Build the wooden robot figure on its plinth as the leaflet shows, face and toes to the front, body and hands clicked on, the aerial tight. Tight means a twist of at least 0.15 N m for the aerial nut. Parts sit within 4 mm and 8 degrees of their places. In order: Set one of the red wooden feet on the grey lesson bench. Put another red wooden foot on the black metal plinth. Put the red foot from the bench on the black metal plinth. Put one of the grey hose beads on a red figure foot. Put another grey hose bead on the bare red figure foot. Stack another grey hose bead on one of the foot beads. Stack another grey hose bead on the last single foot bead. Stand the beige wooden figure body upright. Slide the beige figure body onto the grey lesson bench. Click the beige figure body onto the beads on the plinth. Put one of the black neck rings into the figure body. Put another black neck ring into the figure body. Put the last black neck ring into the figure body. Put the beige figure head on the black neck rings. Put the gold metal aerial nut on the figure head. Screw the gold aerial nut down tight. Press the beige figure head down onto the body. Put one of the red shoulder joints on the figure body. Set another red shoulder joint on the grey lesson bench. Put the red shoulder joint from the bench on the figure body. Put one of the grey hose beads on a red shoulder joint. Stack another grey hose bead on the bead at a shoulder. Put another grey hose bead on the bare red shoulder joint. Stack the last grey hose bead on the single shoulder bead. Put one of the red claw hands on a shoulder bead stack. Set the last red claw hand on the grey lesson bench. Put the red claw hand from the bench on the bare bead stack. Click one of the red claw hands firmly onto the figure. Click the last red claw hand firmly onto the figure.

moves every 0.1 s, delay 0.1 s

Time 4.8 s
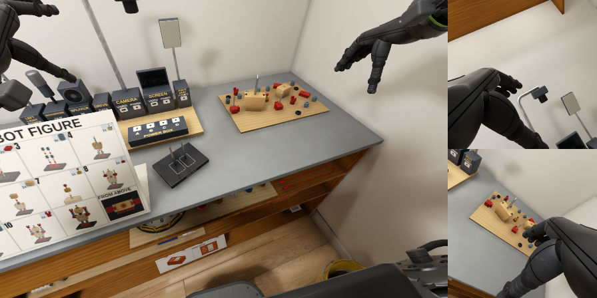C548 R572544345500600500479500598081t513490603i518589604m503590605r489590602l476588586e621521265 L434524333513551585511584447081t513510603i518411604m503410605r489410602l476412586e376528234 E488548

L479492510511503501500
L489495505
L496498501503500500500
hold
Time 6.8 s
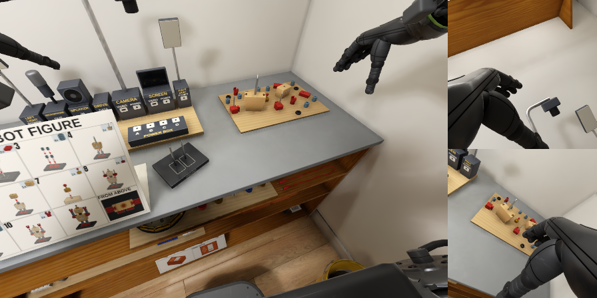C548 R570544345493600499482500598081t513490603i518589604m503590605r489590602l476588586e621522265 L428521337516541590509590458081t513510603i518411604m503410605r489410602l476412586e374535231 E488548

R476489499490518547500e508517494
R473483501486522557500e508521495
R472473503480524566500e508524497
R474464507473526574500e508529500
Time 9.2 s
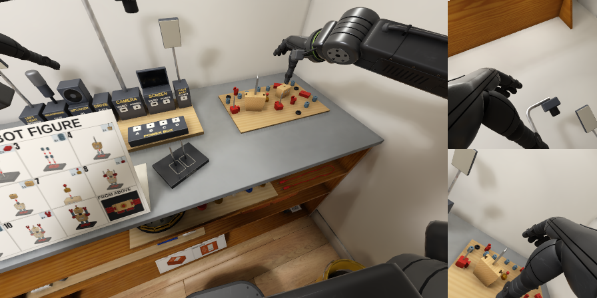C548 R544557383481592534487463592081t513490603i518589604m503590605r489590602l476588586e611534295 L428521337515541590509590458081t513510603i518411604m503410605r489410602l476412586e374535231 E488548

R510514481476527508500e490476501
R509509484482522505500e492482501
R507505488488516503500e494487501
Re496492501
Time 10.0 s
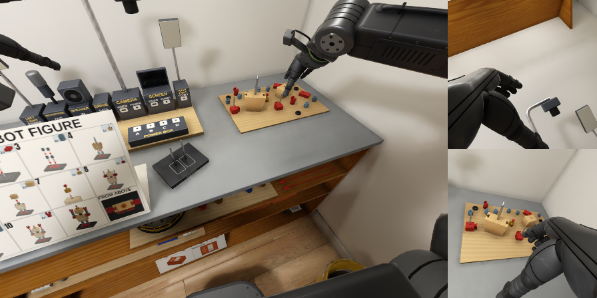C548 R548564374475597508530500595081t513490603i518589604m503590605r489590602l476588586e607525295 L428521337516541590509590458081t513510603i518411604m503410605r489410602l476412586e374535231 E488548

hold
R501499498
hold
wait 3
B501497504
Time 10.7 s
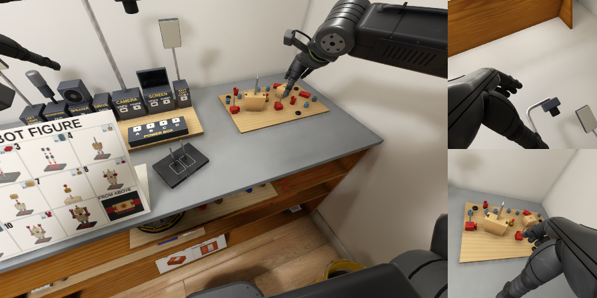C548 R548564374475597508530500596081t513490603i518589604m503590605r489590602l476588586e607525295 L428521337516541590509590458081t513510603i518411604m503410605r489410602l476412586e374535231 E488548

B503489514
B507478529
B511468543
B515459556
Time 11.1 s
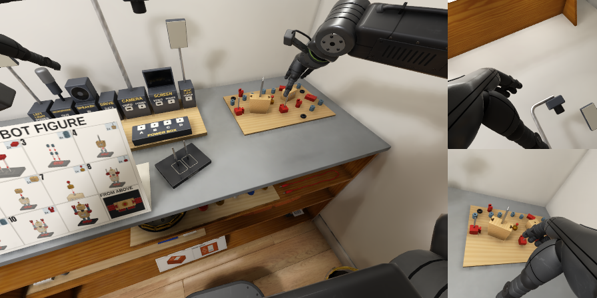C548 R548563374476597508530500596081t513490603i518589604m503590605r489590602l476588586e608525293 L428521337516540590509590458081t513510603i518411604m503410605r489410602l476412586e374535233 E488548

B518451565
B520446573
B521444577
B522443578
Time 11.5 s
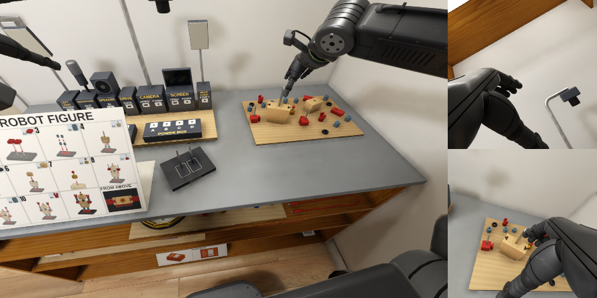C548 R548564374475597508530500596081t513490603i518589604m503590605r489590602l476588586e607525291 L428521337516541590509590458081t513510603i518411604m503410605r489410602l476412586e371535234 E488548

B521445575
B519449569
B516455561
B513462551
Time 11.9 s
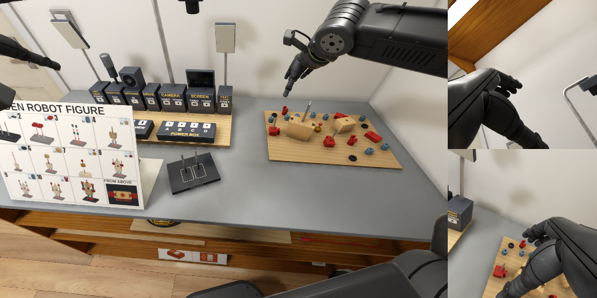C548 R548564374475597507530500596081t513490603i518589604m503590605r489590602l476588586e606525291 L428521337515541590509590458081t513510603i518411604m503410605r489410602l476412586e371535232 E488548

B510472538
B506483523
hold
hold
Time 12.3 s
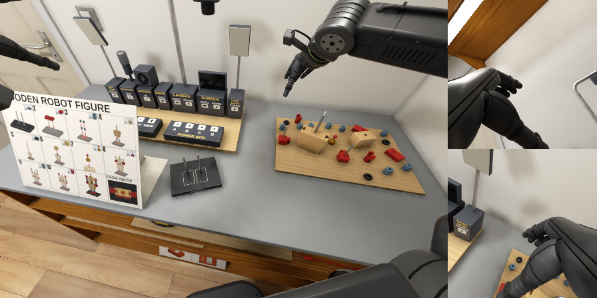C548 R548564373475597507530500596081t513490603i518589604m503590605r489590602l476588586e606525294 L427521337515541590509590458081t513510603i518411604m503410605r489410602l476412586e372535230 E488548

hold
hold
hold
hold
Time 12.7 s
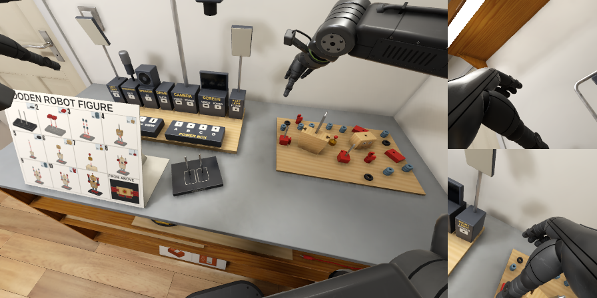C548 R548564374475597508530500596081t513490603i518589604m503590605r489590602l476588586e608525295 L428521337516541590509590458081t513510603i518411604m503410605r489410602l476412586e374535231 E488548

hold
hold
hold
Rm500498500
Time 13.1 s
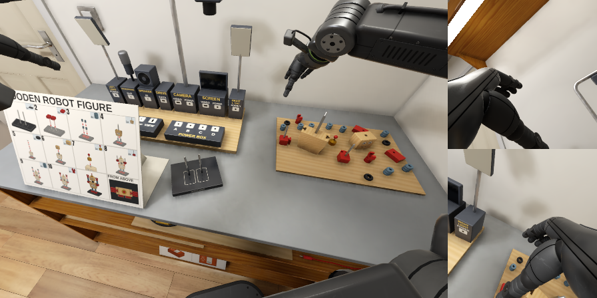C548 R548564374475597508530500596081t513490603i518589604m503590605r489590602l476588586e607525295 L428521337516541590509590458081t513510603i518411604m503410605r489410602l476412586e374535231 E488548

Ri498500500m500483498r500489501l500497502
Ri496500500m500460486r500467495l501480506
Ri496500500m501453466r501449473l505453495
Ri497500500m502467462r502459457l506449471
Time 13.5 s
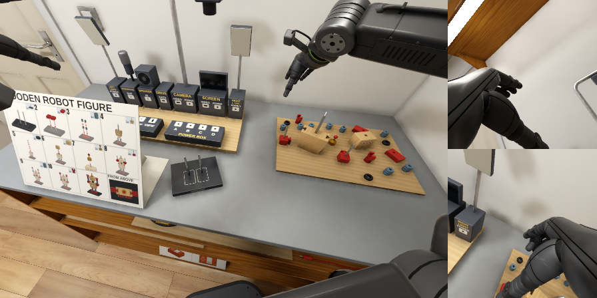C548 R548564374475597508530500596072t513490603i515589604m503559597r490565600l477574591e607525295 L428521337516541590509590458081t513510603i518411604m503410605r489410602l476412586e374535231 E488548

Rm501487473r502479464l504469461
Rr501496482l501492473
Rm500500496l500501488
Rt500501500i500499500r500500495l500501495
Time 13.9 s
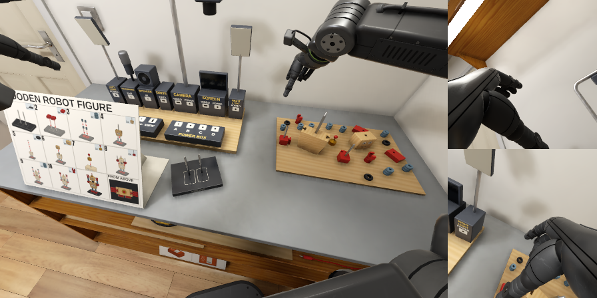C548 R548564374475597508530500596060t513489603i513589604m505536563r492534559l482532554e607525295 L428521337516541590509590458081t513510603i518411604m503410605r489410602l476412586e374535231 E488548

R508502500500501499500t500506501i500494501
R519506501500503499500t500512501i500489501
R536511503499505498500t500515501i500485501
R550516505499507497500t500513500i500486500
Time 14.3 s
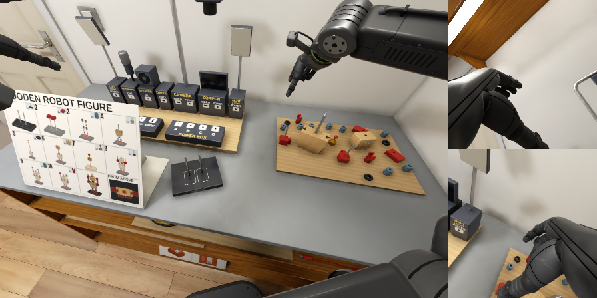C548 R551565374476597508531500595047t513498604i513580605m505537562r492534555l482533550e608526294 L428521337516541590509590458081t513510603i518411604m503410605r489410602l476412586e374535231 E488548

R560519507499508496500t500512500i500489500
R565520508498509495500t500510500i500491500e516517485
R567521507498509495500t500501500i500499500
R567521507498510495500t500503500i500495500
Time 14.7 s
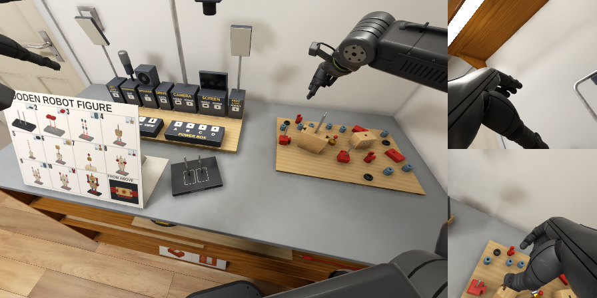C548 R571571377481598508540500592026t513513605i513565605m505537562r492534555l482533550e614532290 L428521337516541590509590458081t513510603i518411604m503410605r489410602l476412586e374535231 E488548

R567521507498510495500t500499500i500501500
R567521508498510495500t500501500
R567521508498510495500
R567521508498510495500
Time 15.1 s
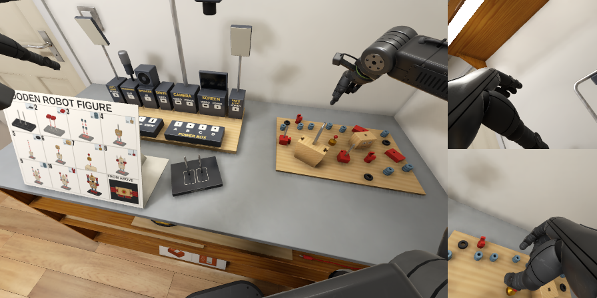C548 R593578379487599507549501587026t513512605i513566605m505537562r492534555l482533550e618538286 L428521337516541590509590458081t513510603i518411604m503410605r489410602l476412586e374535231 E488548

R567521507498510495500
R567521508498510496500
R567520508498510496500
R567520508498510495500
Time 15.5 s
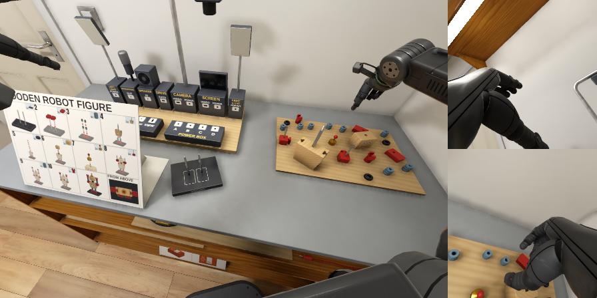C548 R615586382492600505559501581026t513513605i513566605m505537562r492534555l482533550e619541285 L428521337516541590509590458081t513510603i518411604m503410605r489410602l476412586e374535231 E488548

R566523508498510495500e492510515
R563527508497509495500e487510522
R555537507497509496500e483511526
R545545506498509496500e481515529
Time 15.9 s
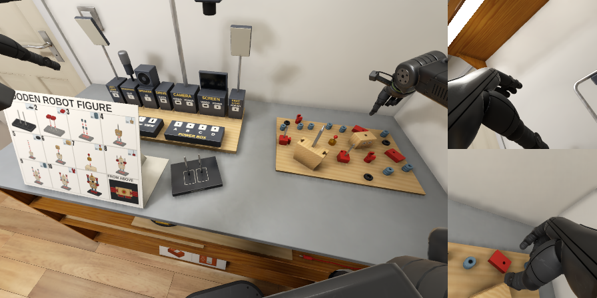C548 R637594384496600502567501574026t513513605i513566605m505537562r492534555l482533550e616544289 L428521337515541590509590458081t513510603i518411604m503410605r489410602l476412586e373535231 E488548

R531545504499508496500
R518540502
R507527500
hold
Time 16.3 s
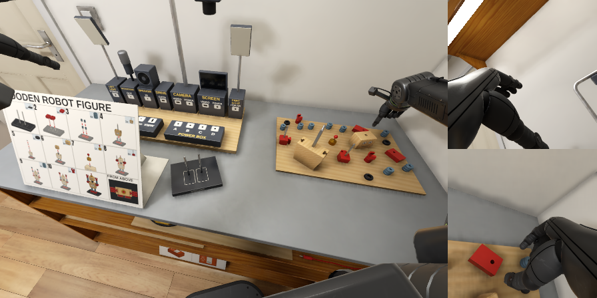C548 R648608385499600500572501569026t513513605i513566605m505537562r492534555l482533550e611548297 L428521337515541590509590458081t513510603i518411604m503410605r489410602l476412586e374535231 E488548

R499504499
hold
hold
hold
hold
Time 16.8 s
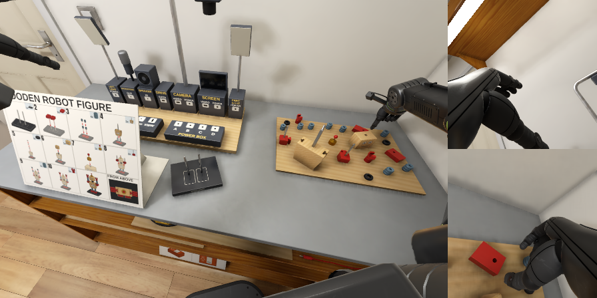C548 R648611386500600500573500569026t513513605i513566605m505537562r492534555l482533550e610550298 L428521337515541590509590458081t513510603i518411604m503410605r489410602l476412586e374535231 E488548

hold
R499499499
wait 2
R495508503
R492517506500499500500
R490524508
R492525507
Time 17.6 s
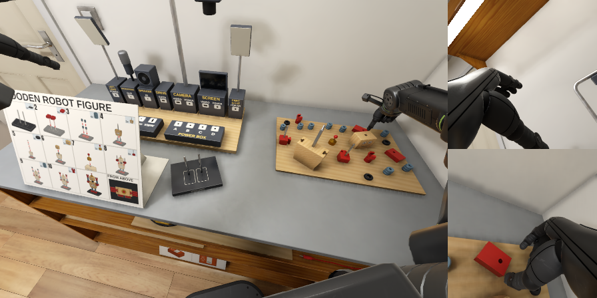C548 R646614387500600500572500569026t513513605i513566605m505537562r492534555l482533550e609551300 L428521337515541590509590458081t513510603i518411604m503410605r489410602l476412586e374535231 E488548

R495523504
R497520501
R499513499
hold
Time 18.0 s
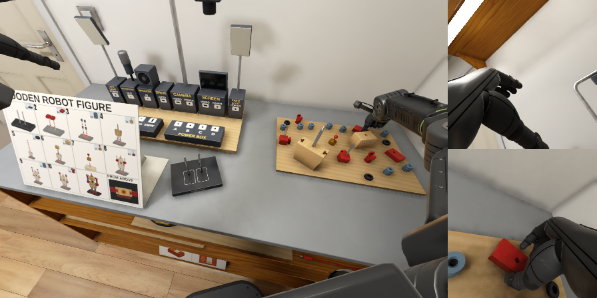C548 R645622389500600500572500569026t513513605i513566605m505537562r492534555l482533550e605556303 L428521337515541590509590458081t513510603i518411604m503410605r489410602l476412586e374535231 E488548

hold
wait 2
Rt500505500i500495500
hold
Rt500505500i500495500
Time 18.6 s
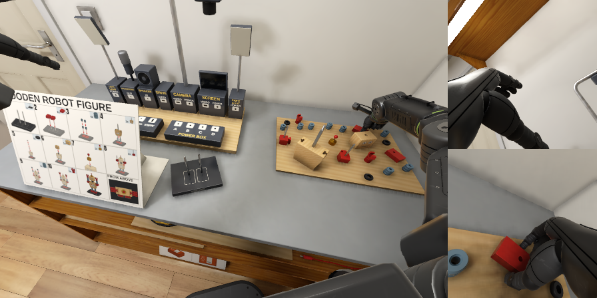C548 R645623389500600500572500569025t513514605i513565605m505537562r492534555l482533550e605557304 L428521337515541590509590458081t513510603i518411604m503410605r489410602l476412586e374535231 E488548

Rt500504500i500495500
Rt500504500i500495500
Rt500502500i499500500
Rt500507498i500493498m500500499
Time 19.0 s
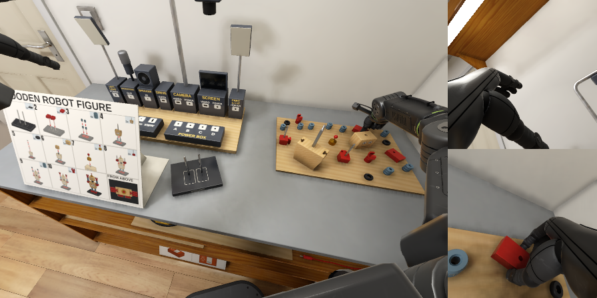C548 R645623389500600500572500569018t513518605i513560606m505537562r492534555l482533550e605557304 L428521337516541590509590458081t513510603i518411604m503410605r489410602l476412586e374535231 E488548

Rt501515496i502485496m500500497r500500498l501500498
Rt502521494i503479494
Rm500500497r500500497l501500498
R499494498i502480494m500500497l500500498
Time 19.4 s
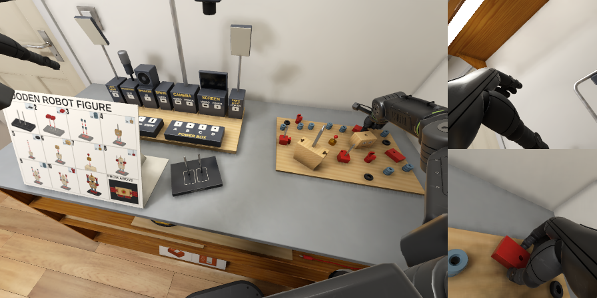C548 R645623389500600500572500569015t513520604i513559605m505537560r492534554l482533548e605557304 L428521337515541590509590458081t513510603i518411604m503410605r489410602l476412586e374535231 E488548

R499485498t501521494r500500498
R499471498m500500497r500500498l500500498
R498456498500499500500
R497445496500497500500m500500498r500500498l501501498e512471486
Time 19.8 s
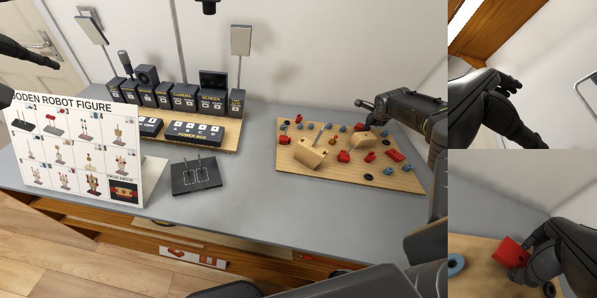C548 R645618389500600500572500569015t513520604i512559605m505537556r492533551l482533546e606555303 L428521337515541590509590458081t513510603i518411604m503410605r489410602l476412586e374535231 E488548

R494438492500493500500m500500498r500500498e518472480
R489439486500488500500e522474472
R483443480500482500500m500501498r500501498l500500498
R476456472500478500500
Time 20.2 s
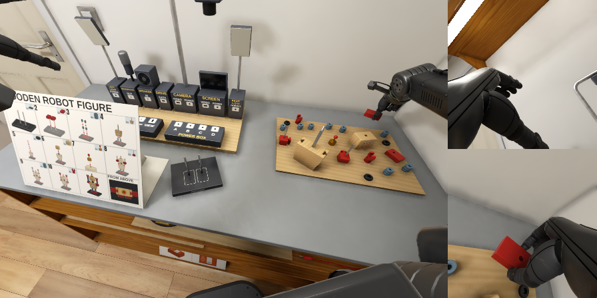C548 R643599386500600500566499575015t512520604i512559605m505537554r492534549l483534544e612546296 L428521337516541590509590458081t513510603i518411604m503410605r489410602l476412586e374535231 E488548

R469471464500476500500
R464488458499476501500
R461500455499476501500
R459507455499476501500r499501499l500501500
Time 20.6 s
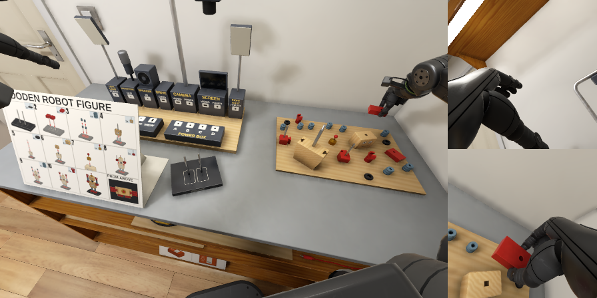C548 R633590375501600501544499590016t512520604i512559605m505538553r492534548l482534543e621546280 L428520337516541590509590458081t513510603i518411604m503410605r489410602l476412586e374535231 E488548

R458510455500475501500
R456512456500475501500
R455512457499475501500
R454512458499476501500
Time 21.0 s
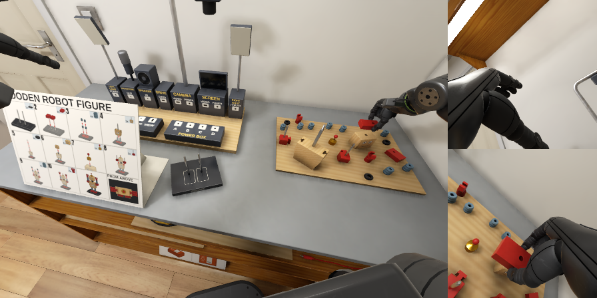C548 R619593361501600501518499598016t512520604i512559605m505538553r491535547l482535543e627554265 L428520337516541590509590458081t513510603i518411604m503410605r489410602l476412586e374535231 E488548

R454512460499476501500
R453513461499476501500
R451513463499475501500e500512478
R450513465499475501500e499511483
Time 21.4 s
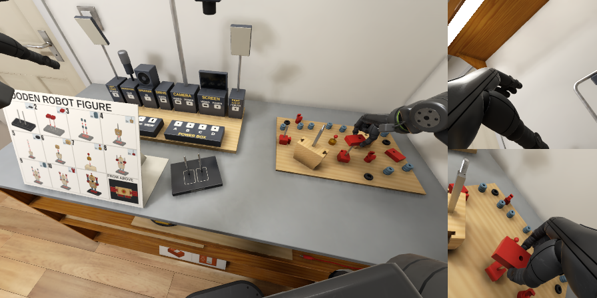C548 R604597349501600501491499600016t512520604i512559605m505538553r491535547l482535543e628560255 L428521337516541590509590458081t513510603i518411604m503410605r489410602l476412586e374535231 E488548

R448512467499475501500e499508488
R447513469499475501500e499504494
R446513472499476501500e500500499
R445513475499476501500e501496505
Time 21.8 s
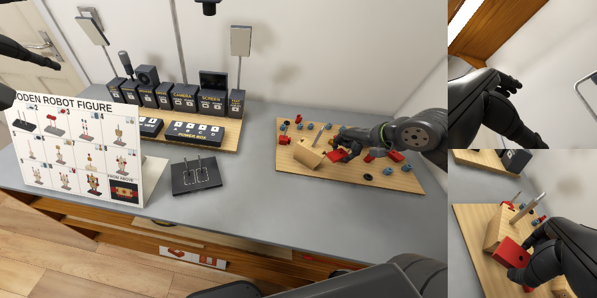C548 R587602339501600501464500593016t512520604i512559605m505538553r491535547l482535543e628563250 L428521337515541590509590458081t513510603i518411604m503410605r489410602l476412586e374535231 E488548

R444512478499476501500e501493513
R443512480499475501500
R442512483500475501500
R441512485500475501500
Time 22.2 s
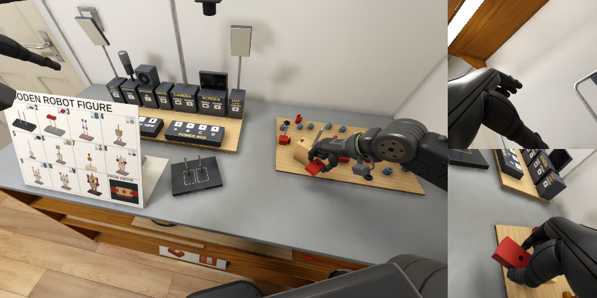C548 R569606332501600500440500580016t512520604i512559605m505538553r491535547l482535543e628562253 L428521337515541590509590458081t513510603i518411604m503410605r489410602l476412586e374535231 E488548

R440513486499476501500
R440513487499476501500
R440514487499476501500
R443517487500476501500
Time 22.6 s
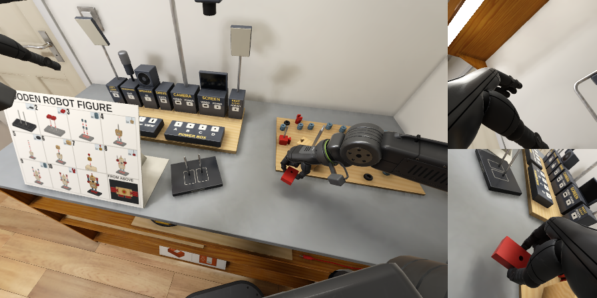C548 R549610328501600500421500561016t512520604i512559605m505538553r491535547l482535543e626555267 L428521337515541590509590458081t513510603i518411604m503410605r489410602l476412586e374535231 E488548

R448523488500476501500e476489556
R459526490500480501500
R473526493499486501500
R486522496
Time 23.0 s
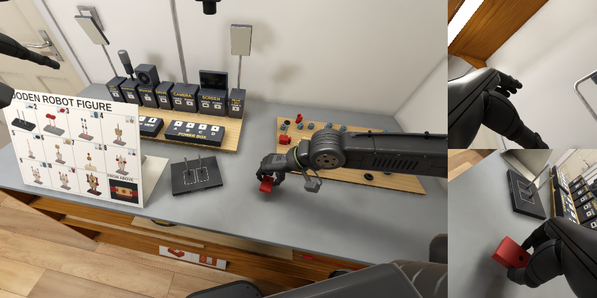C548 R534616325501600500408501539016t512520604i512559605m505538553r491535547l482535543e620549285 L428521337515541590509590458081t513510603i518411604m503410605r489410602l476412586e374535231 E488548

R494519497500496501500
R497516498
R498514498e497508504 Le500500502
R499510499500499500500e499508502
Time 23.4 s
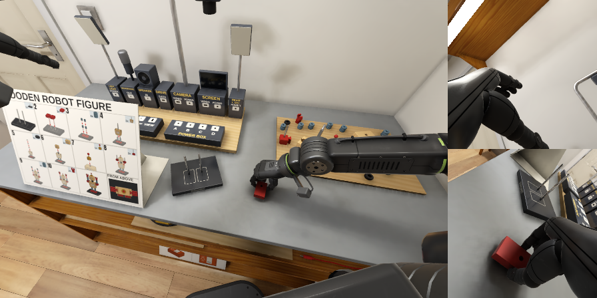C548 R531623324500600500406500534016t512520604i512559605m505538553r491535547l482535543e616550291 L428520337516541590509590458081t513510603i518411604m503410605r489410602l476412586e374535231 E488548

hold
hold
hold
hold
